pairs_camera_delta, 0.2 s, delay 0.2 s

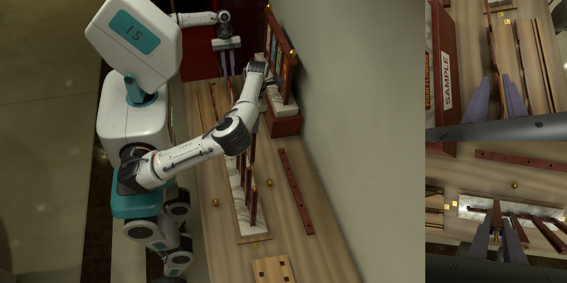R 152 -53 1309, 5 65 76, 15 75 -65, 20. L 79 -322 1682, 12 91 40, -99 15 -5, 25. Base. Camera 2029, -6 -65 -76

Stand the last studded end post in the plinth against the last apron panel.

R: position x=-23 y=-69 z=+62 rotation rx=+0.4 ry=+0.2 rz=-0.2 grip=-20 | L: position x=+0 y=+0 z=+0 | base forward=+0 left=+0 turn_left=+0.0
